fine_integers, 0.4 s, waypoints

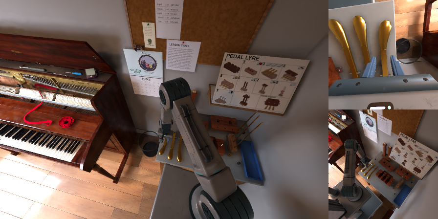R 392 281 75, -4 -1 -100, -4 100 0, 35. Base. Camera -3 173 920, 62 18 -76, 28 -96 0
39196,28144,7538,639,-31030,73,3549,0,0,0

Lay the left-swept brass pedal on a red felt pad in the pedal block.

38879,28063,2335,469,-29300,171,3549,0,0,1
